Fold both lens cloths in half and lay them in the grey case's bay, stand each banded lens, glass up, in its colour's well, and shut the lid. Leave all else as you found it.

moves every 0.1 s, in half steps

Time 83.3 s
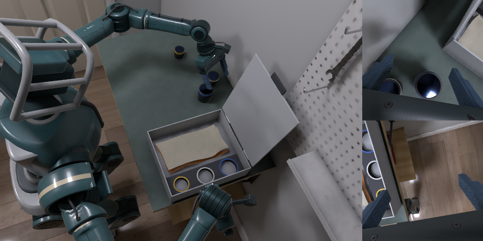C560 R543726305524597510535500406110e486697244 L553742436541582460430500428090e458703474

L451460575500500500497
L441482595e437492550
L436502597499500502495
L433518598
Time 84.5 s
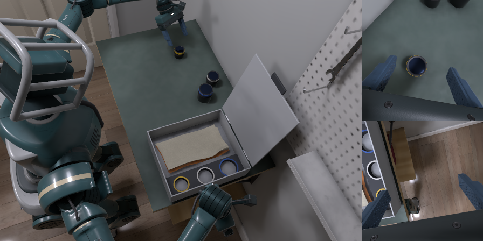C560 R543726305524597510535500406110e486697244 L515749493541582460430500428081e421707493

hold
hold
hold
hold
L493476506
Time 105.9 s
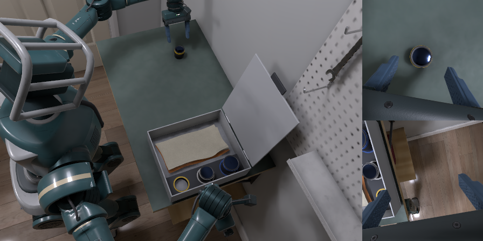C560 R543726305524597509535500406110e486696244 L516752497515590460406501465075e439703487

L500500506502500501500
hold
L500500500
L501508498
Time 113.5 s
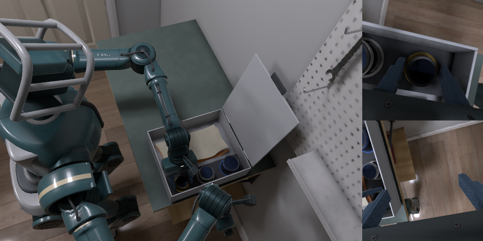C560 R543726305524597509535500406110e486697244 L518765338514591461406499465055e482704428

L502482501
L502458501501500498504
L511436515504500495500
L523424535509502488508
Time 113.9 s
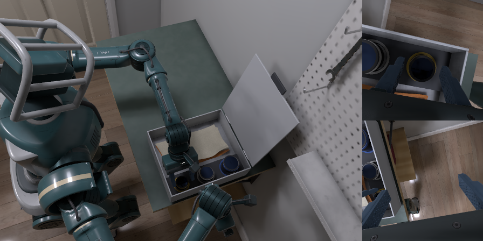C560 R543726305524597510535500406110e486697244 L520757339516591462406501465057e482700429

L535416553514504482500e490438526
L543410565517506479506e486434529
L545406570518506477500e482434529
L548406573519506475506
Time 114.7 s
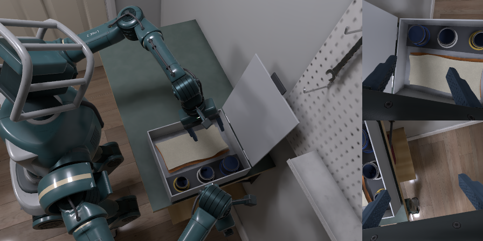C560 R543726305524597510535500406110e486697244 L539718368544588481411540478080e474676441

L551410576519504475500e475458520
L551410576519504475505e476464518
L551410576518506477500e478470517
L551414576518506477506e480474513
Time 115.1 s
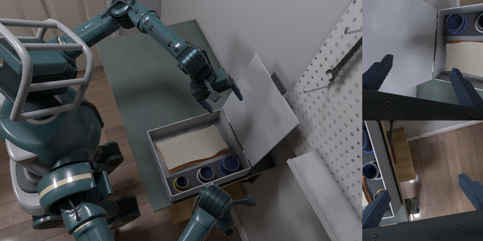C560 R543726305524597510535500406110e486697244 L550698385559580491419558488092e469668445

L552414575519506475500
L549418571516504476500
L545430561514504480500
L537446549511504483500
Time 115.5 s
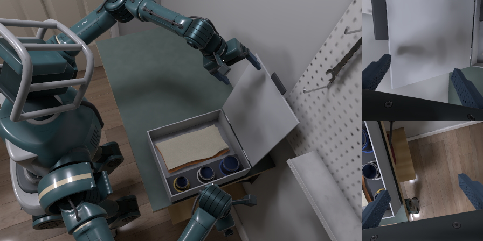C560 R543726305524597509535500406110e486697244 L559683398570571497429570497098e466665447

L522466530506502490500
L507486514501500496503
hold
L501502498
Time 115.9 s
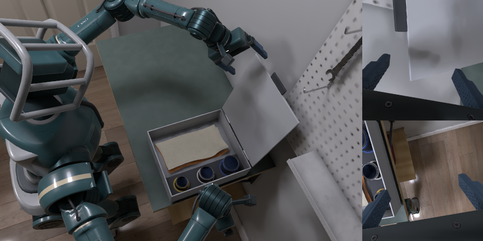C560 R543726305524597509535500406110e486697244 L563677404574567498433574501101e466664447

hold
hold
hold
L515518500
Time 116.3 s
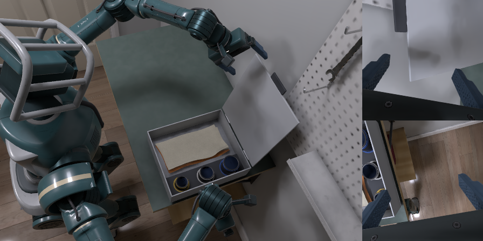C560 R543726305524597509535500406110e486697244 L564677404574567498433574501101e466664447

L534536501502500501500
L545548501
L544550498
L532548500e513520490
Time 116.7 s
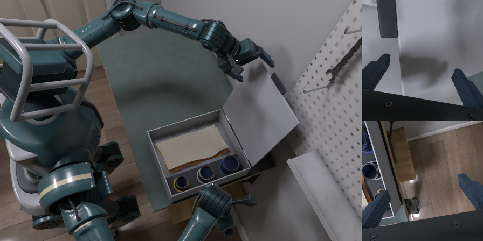C560 R543726305524597509535500406110e486697244 L573688403574567499433574502101e470670443

L515542500
L484522491
L455508482
L439500476
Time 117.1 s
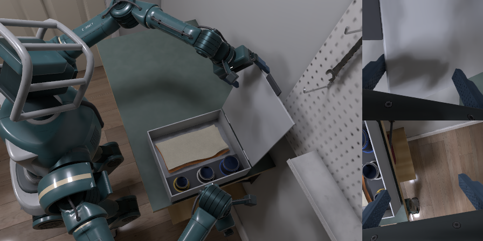C560 R543726305524597510535500406110e486697244 L568691401575566499434575502102e469670446

L433502473
L433500467
L433496458e479472509
L429490441
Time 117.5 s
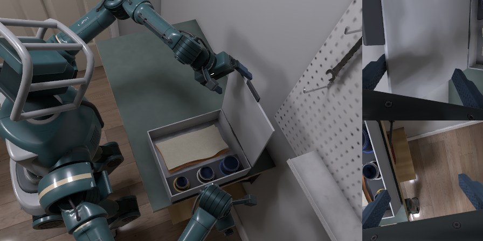C560 R543726305524597510535500406110e486697244 L553690393574567499433574502101e465666451

L426490432
L425504429501500503500
L427518430500500504500e497478475
L427530430500502506500e501480470
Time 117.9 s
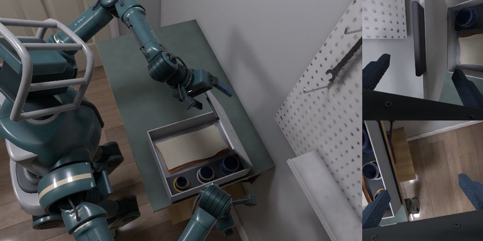C560 R543726305524597509535500406110e486697244 L537692378573568499432573502101e463660447

L430538433500500506500e504486467
L433548435500500506500e510492463
L437558436500500506500e514498460
L441564442499500508500
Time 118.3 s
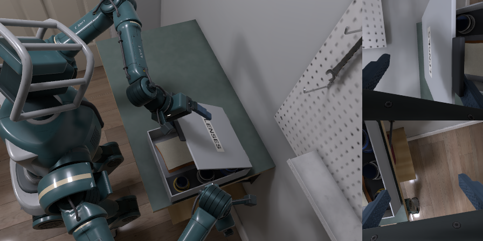C560 R543726305524597509535500406110e486697244 L522703365570571499429570502101e465658439

L443572449501500509500
L446582457501500509500
L453586466499500508500
L461588474499500508500
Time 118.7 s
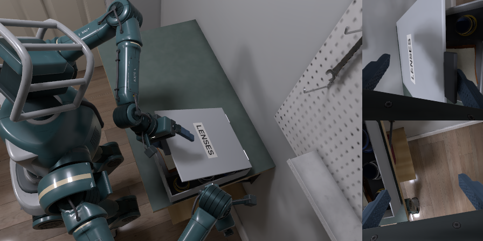C560 R543726305524597509535500406110e486697244 L511721356566576499424566502101e470662430

L465590480500502506500e521526468
L470592484500502506500e521528469
L475588488500500504500
L480576492500500504500
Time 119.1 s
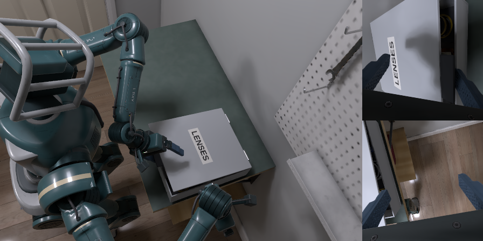C560 R543726305524597509535500406110e486697244 L505740353563578499422563502101e475668423

L483562495500500504500
L490540498
L496520499
L500510500
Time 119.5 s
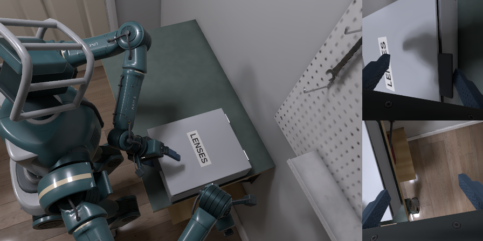C560 R543726305524597509535500406110e486697244 L503748352562579499421562502101e477673421

L500510500
L500510500
L500508500
L500508500
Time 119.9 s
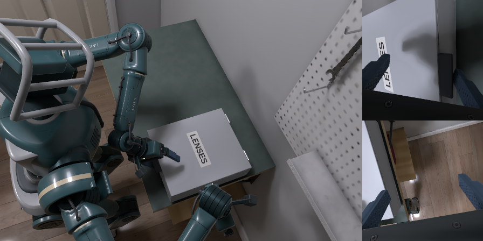C560 R543726305524597509535500406110e486697244 L503750352562579499421562502101e477674420

L500510500
L500512500
L500510500
L500510500
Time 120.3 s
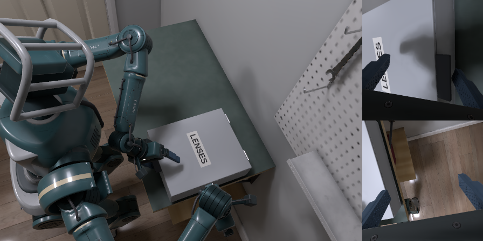C560 R543726305524597509535500406110e486697244 L503752352562579499421562502101e478675420

L497508501
L485492500
L472474500
L464462503
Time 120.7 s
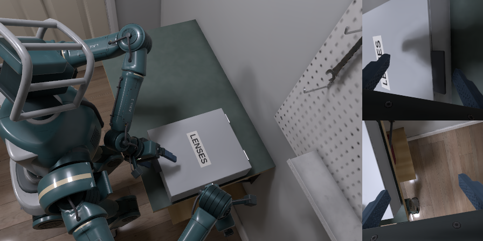C560 R543726305524597510535500406110e486697244 L499749352562579499421562502101e477674420

L465458512500500500503
L470454533e482464536
L474454554500500500505e475462557
L475454568
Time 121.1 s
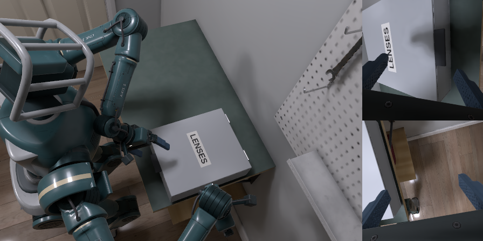C560 R543726305524597510535501406110e486697244 L493740361562579499421562502106e474667427

L476452572
L476452572
L477456568502500501504
L481460559
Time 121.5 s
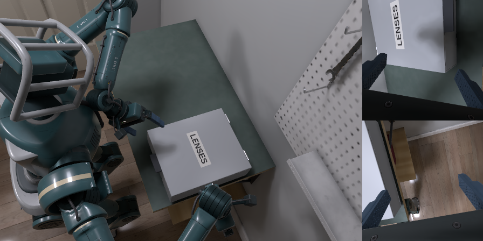C560 R543726305524597510535501406110e486697244 L488730376562579499421562503110e465662445

L487470544500498500500
L492484525
hold
hold
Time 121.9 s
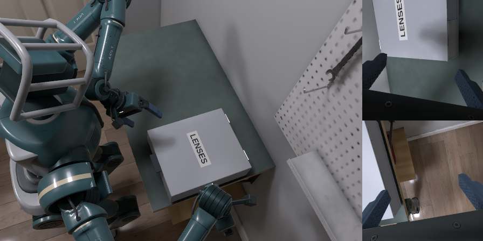C560 R543726305524597510535500406110e486697244 L486727381562579499421562502110e461661452

hold
hold
hold
hold
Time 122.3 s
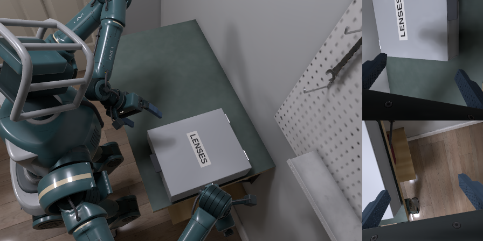C560 R543726305524597509535500406110e486697244 L486727381562579499421562502110e461661452

hold
hold
hold
hold
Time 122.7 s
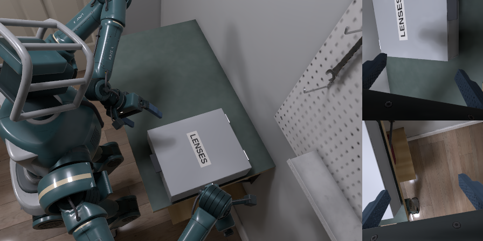C560 R543726305524597509535500406110e486697244 L486727381562579499421562502110e461661452

done
